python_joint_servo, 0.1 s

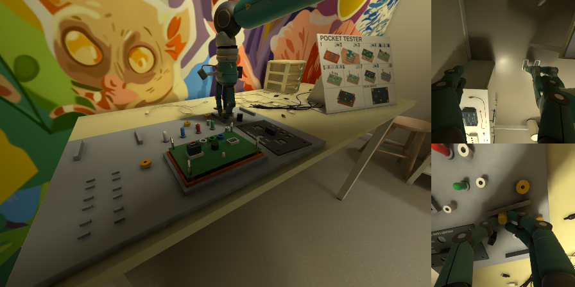R joints 96 71 -82 84 -87 74 -131, 567 -322 38, 0 0 -100, 97 -25 0, 10, tips 0 -15 146, 12 14 147, -12 10 147. L joints 67 131 -28 95 -55 105 -85, 338 506 386, 0 0 -100, 0 -100 0, 126, tips 0 75 145, 12 -74 147, -12 -74 147. Torso joints 398. Base. Head -31 31. Camera 175 -47 207, 73 -44 -51, -52 -86 0
right.servo_j([1.681, 1.237, -1.433, 1.469, -1.516, 1.285, -2.279])
right.gripper.move(0.010)
right.move_thumb(0.000, -0.015, 0.146)
right.move_index(0.012, 0.014, 0.147)
right.move_middle(-0.012, 0.010, 0.147)
left.servo_j([1.172, 2.282, -0.491, 1.659, -0.955, 1.825, -1.484])
left.gripper.move(0.126)
left.move_thumb(0.000, 0.075, 0.145)
left.move_index(0.012, -0.074, 0.147)
left.move_middle(-0.012, -0.074, 0.147)
torso.move(0.398)
base.move(0.000, 0.000, 0.000)
head.move(-0.544, 0.540)

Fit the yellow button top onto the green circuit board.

right.gripper.move(0.008)
right.move_thumb(0.000, -0.016, 0.146)
right.move_index(0.012, 0.013, 0.146)
right.move_middle(-0.012, 0.005, 0.147)
head.move(-0.542, 0.540)
